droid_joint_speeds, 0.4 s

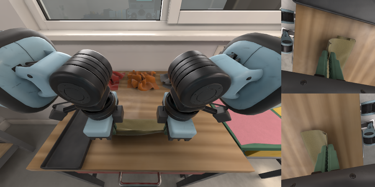R joints 141 31 -89 127 100 -90 7, 399 -87 853, 9 0 -100, -100 2 -9, 3. L joints 145 31 -93 126 101 -87 5, 402 90 854, 10 1 -100, 100 -1 10, 6. Torso joints 243. Base. Head 0 42. Camera 246 0 1149, 74 0 -67, 0 -100 0

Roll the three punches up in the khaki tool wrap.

[-0.10, -0.01, -0.09, 0.17, -0.18, 0.07, 0.17, 0.95, -0.10, -0.01, -0.08, 0.19, -0.18, 0.08, 0.19, 0.95, 0.000, 0.000, 0.000, 0.000, 0.00, 0.00]
